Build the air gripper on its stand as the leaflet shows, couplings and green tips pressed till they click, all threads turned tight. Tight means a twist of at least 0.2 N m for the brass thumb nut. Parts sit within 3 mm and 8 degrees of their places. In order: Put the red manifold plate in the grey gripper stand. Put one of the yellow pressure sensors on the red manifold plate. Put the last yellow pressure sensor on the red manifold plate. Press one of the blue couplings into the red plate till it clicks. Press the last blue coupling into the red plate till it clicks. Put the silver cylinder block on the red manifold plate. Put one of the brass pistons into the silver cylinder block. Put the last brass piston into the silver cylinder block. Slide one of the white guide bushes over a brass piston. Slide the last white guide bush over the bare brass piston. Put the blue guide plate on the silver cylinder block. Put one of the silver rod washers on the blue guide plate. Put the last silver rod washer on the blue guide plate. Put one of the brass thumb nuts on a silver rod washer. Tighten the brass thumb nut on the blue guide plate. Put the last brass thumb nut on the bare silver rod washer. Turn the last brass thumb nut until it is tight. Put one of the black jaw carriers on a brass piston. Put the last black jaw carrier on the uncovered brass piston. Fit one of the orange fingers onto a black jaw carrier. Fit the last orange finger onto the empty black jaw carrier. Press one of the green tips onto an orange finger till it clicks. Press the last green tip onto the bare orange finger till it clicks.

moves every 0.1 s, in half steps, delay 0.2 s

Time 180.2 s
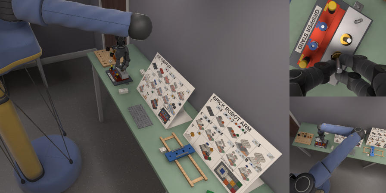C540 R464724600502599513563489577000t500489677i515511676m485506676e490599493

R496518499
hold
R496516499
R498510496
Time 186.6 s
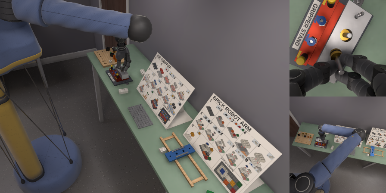C540 R466726599504599514563486577000t500489676i515512678m485506676e490600491

R497486498e500490500
R498472499
R500476500
hold
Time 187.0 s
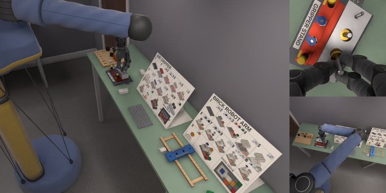C540 R466723598504599514563486576000t500489676i515512678m485506676e490598490

R496496499
hold
hold
R493498502501500498500
R492498504
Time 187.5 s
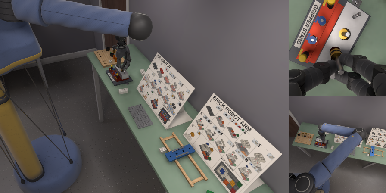C540 R466722598504599514563486577000t500489676i515512678m485506676e490597490

R495498503
R496498502
hold
R497500500
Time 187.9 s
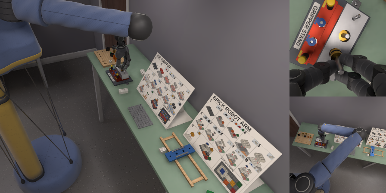C540 R465723599505599515563486576000t500489676i515512678m485506676e490598491

R497512500
R497522500
R497514500
R497504500
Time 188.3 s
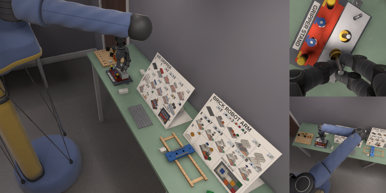C540 R465726599505599515563486576000t500489676i515512678m485506676e490600491

hold
hold
R498496499
R498490499
R498490499
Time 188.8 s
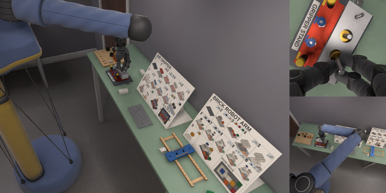C540 R465726599505599515563486576000t500488676i515512678m485506676e490600491

hold
hold
hold
R494494501499500494500
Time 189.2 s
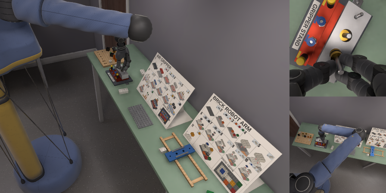C540 R466725599505599515563486576000t500488677i515511678m485506676e490599491

R493492502496500489500
R492492504491500485500
R491492505490500484500e505490555
R489494504491502483500
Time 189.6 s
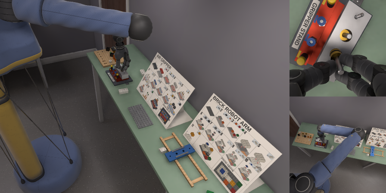C540 R465724599511599512562484577000t500488677i515511678m485506676e491599496

R490496503491502483500
R490496503491500485500e501492557
R490496503491500485500e501482564
R492496504493500489500e500476556
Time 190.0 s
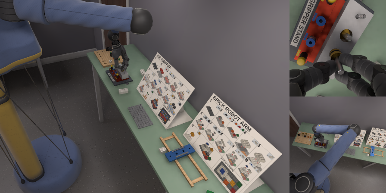C540 R464724599523597505560482578000t500488677i515511678m485506676e491597508

R493496502495500493500e500480536
R496496499497500495500e500490520
R497498498
R497502500
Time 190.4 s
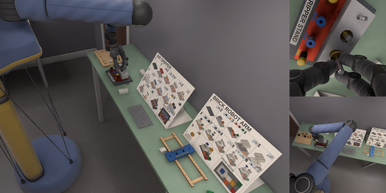C540 R463724600529596502559481578000t500488677i515511678m485506676e491593518

R496506502
R496506502
R497506500
R496504499
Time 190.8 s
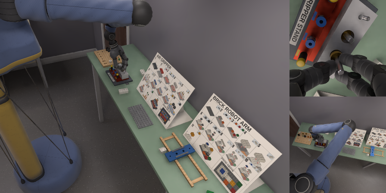C540 R464725600529596502559481578000t500488677i515511678m485506676e491594519

R496502499
R496500499
hold
hold
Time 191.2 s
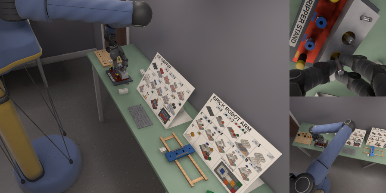C540 R463726600529596502559481578000t500488677i515511678m485506676e491595519

hold
R497496500t500503499i500496498
R497494500t500501500i500499500
Rt500498500i500502500m500502500
R497492500t500497500i500503500m500503500
R497476500t500496499i500504499m500505500
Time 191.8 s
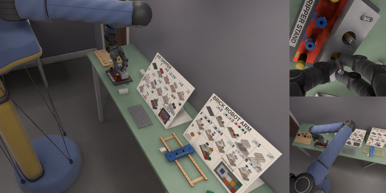C540 R464726600529596502559481579000t500488677i515512678m485506676e491594519

R496458502t500492500i500508500m500510501e502474494
R493452505t500490500i500509501m500513502e503452505
R494454513i500507501m500512502e500444520
R486468540498498503500e498462542
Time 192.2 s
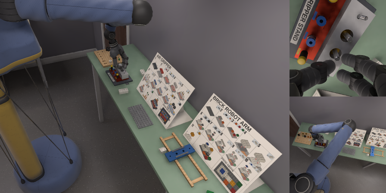C540 R463721600529596502559480578011t500481677i515518678m485512676e491588519

R478484570498496506500e493484561
R473494596497494508500m500502500
R470498609498492509500
R465502615498492509500
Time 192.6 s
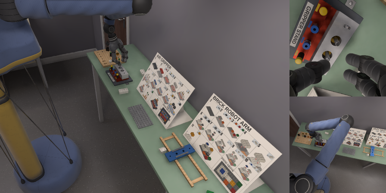C540 R460715611526596502558483580025t500475677i515523678m485522678e489583533

R465506615498492509500e474512594
R465508615498492509500
R468508612500492510500
R467510614500492510500e464522584
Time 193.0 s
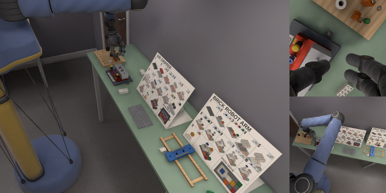C540 R454717636519598500554489584025t500475677i515523678m485523678e483586555

R468512612500492510500e459520588
R467514614501492508500e455526587
R468516612501492508500e450528586
R468516612501492508500e446530585
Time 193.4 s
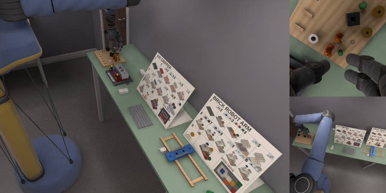C540 R447720662511599500549495587025t500475677i515523678m485523678e474590575

R466518611501492508500e439530587
R467522606501492508500e435532583
R471524599502494507500e433532579
R478526574502496504500
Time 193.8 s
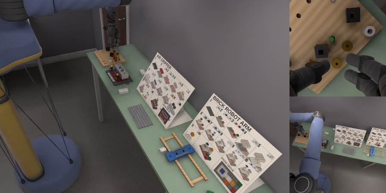C540 R440725687504600499544499590025t500475677i515523678m485523678e460596594

R486522547503496502500
R493512522
R496504505
hold
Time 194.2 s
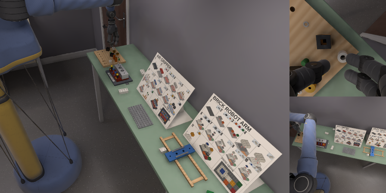C540 R436730701500600499541501591025t500475677i515523678m485523678e452600604

R498498499500500500500
hold
hold
R497506500
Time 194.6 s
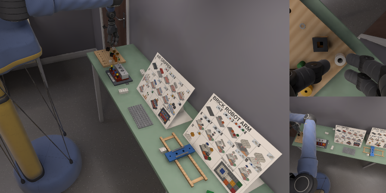C540 R436731702500600500541500591025t500475677i515523678m485523678e451601604

R499512502
R499514502
R497512500
R496518499
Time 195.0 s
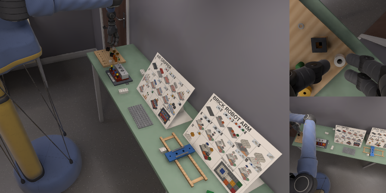C540 R436733702500600500541500591025t500475677i515523678m485523678e451602604

R497522500
R498516499
hold
hold
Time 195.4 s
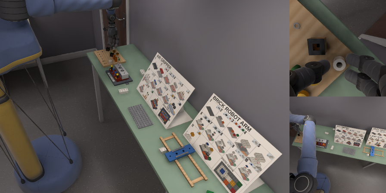C540 R436737702500600500541500591025t500475677i515523678m485523678e450605605

hold
Rt500506500i500494500m500496500
hold
Ri500494500m500496500
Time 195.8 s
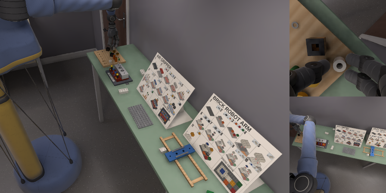C540 R436738702500600500541500591024t500476677i515522678m485522678e450605604

Rt500506500i500494500m500495500
Rt500505500i500494500
Rt500501499i500499499m500495500
Rt500504498i500496498m500498499
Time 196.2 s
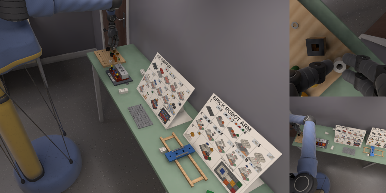C540 R436737702500600500541500591012t500482677i515516679m485518678e450605604

Rt500509496i500492497m500495498
Rt500515494i500489496m500492496
Rt500513495
R497488498m500492497
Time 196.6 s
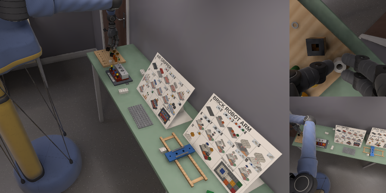C540 R436738702500600500541500591010t500484676i515515678m485516678e450605604

R497472495t500512495i500489496
R503460477m500492497
R511458447500504500500e542472462
R519460418500506500500t500513495i500488496m500491497e562470434
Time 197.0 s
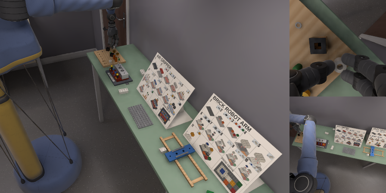C540 R437733700500600500541500591009t500484676i515515678m485516677e453602602

R520460396500506500500t500514494i500488495e572474412
R523464386500506500500e572478402
R526466383500506500500e568478398
R524470382500506500500e562482396
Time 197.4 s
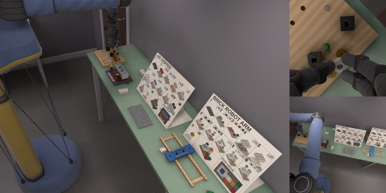C540 R442725679501600501545498589009t500484676i515515678m485516677e469595583

R524474382500506500500e556482394
R524476382499506502500e550482391
R524476379497506500500
R524480379497506500500
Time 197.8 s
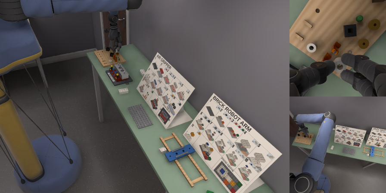C540 R448719653502600503549497587009t500484676i515515678m485516677e482590558

R526484380500508500500e533492384
R527490379500508500500e528490380
R525494385500506500500e521492386
R518506402
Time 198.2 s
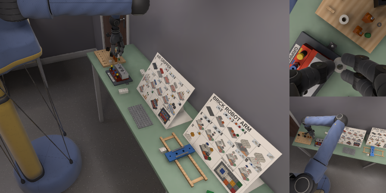C540 R454716626503600503554496584009t500484676i515515678m485516677e489587532

R512518433499504502500
R506520464
R501510488
R498500499498500499500
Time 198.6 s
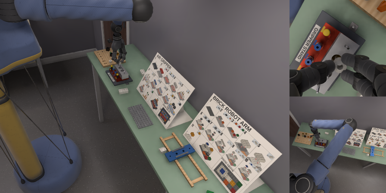C540 R457719610502600503556496583009t500484676i515515678m485516677e491589517

hold
hold
hold
R498500499500500497500
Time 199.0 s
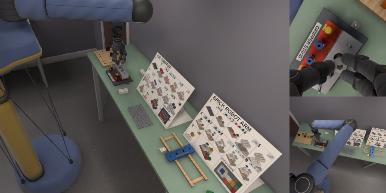C540 R457719610502600503556496583009t500484676i515515678m485516677e491589516

R499504502
R498506503
R497506500498500499500
R496514499
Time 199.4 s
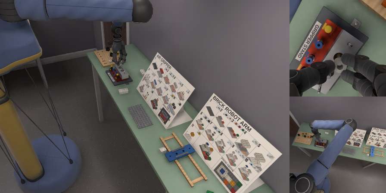C540 R457720610503600503556496583009t500484676i515515678m485516677e491590517

R496524499
R496526499
R497520500
R497510500
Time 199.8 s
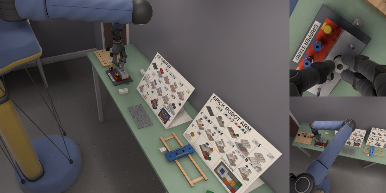C540 R457725610504600502556497583009t500484676i515515678m485516677e491593519

hold
hold
R497496500
Rt500510496i500491496m500493497
Rt500503499i500497499m500497499
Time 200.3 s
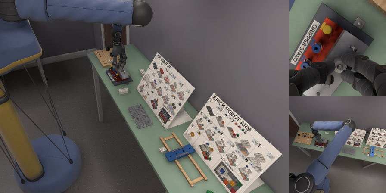C540 R457727610504600502556496583009t500484676i515515678m485516677e491594519

Rt500499500i500501500m500501500
Rt500498500i500502500m500502500
Rt500497500i500503500m500504500
Rt500496500i500504500m500504500
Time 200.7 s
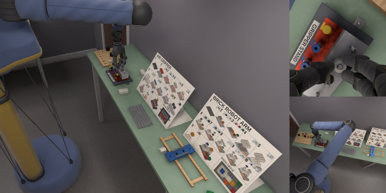C540 R457727610504600502556496583012t500482677i515517678m485517678e491594519

Rt500494500i500507500m500507500
Ri500505500m500504500
Rm500502500
hold
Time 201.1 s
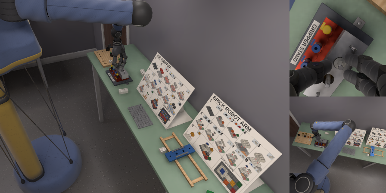C540 R457727610504600502556496583024t500477677i515523678m485523678e491594519

R497494500
R497478500e502486494
R495460503500498500500e502472497
R488448516500486500500
R476448534497472500500
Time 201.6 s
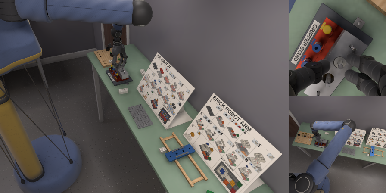C540 R457724610504600502556496583025t500476677i515523678m485523678e491591518

R462468562497460500500
R446496585496450502500e484496602
R441520591494446501500
R441532594497446500500
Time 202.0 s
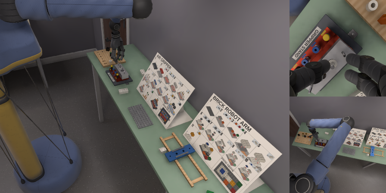C540 R451716620502600502535497594025t500476677i515523678m485523678e489587533

R447540583499448502500e470528596
R453542573499448502500e469524588
R464540553499456502500e473518570
R475534531500466500500
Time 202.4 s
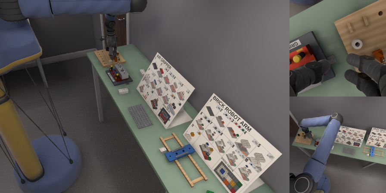C540 R440724639501600500494501600025t500476677i515523678m485523678e482591556

R489516517503480500500
hold
hold
R498496499500500500500
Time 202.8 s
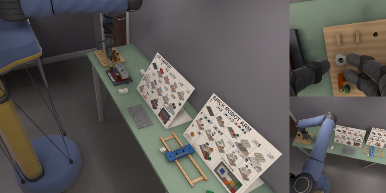C540 R436731646500600499473501596025t500476677i515523678m485523678e480593562

R497498500
hold
R496506502
R496512502
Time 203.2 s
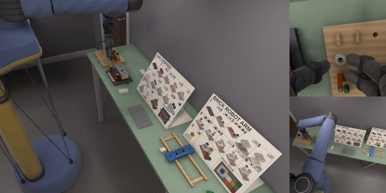C540 R436731646500600499473501596025t500476677i515523678m485523678e480593563

R497514500
R497512500
R497518500
R496522499
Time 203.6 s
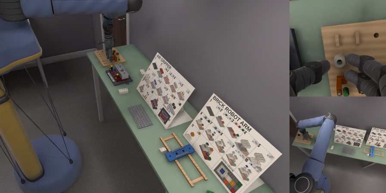C540 R436733646500600499473501596025t500476677i515523678m485523678e479595563

R496516499
hold
hold
hold
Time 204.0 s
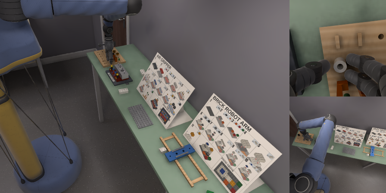C540 R435738646500600499473501596025t500476677i515523678m485523678e479598564

Rt500505500i500494500m500496501
hold
Rt500505500m500496500
Rt500505500i500494500m500494500
Rt500505500i500494500m500494500
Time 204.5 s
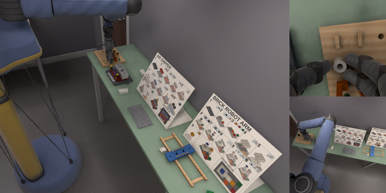C540 R436737646500600499473501596018t500480677i515519678m485520679e479598564

Rt500501500i500494500m500499500
Rt500503499i500498499m500497499
Rt500509496i500495497m500493497
Rt500514494i500492496m500489496
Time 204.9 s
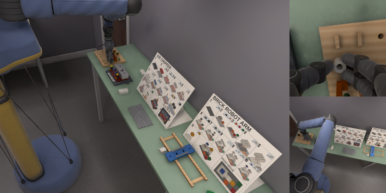C540 R436737646500600500473500596013t500481677i515515679m485518679e479598564

Rt500511496i500493497m500491497
R498484499500502500500
R500464497m500490496
R508442481500512500500t500510496i500493497e515466471
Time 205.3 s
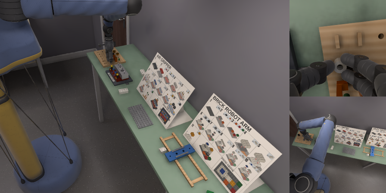C540 R436737646500600499473501596010t500484676i515514678m485517678e479597563

R521426453500530500500e527460440
R537424430501542498500t500511495i500492497m500490496e536458409
R548436410501548498500t500513495m500489496e538472387
R555452398502550501500t500514494i500491497m500488496e534478376
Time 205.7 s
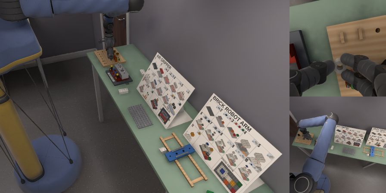C540 R439724639500600500488500599009t500483676i515514677m485517678e485589550

R559466396500550500500
R558480398500550500500
R555494398501550498500m500488495
R547508415501544498500e508508397
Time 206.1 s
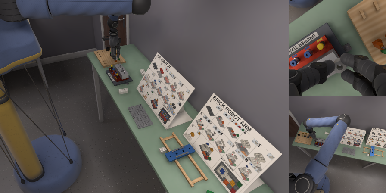C540 R452715617501600502526498597009t500484676i515514678m485517678e491585523

R530524442500536500500e503510434
R515524471500524500500e501516463
R503510490
R497500500498502499500
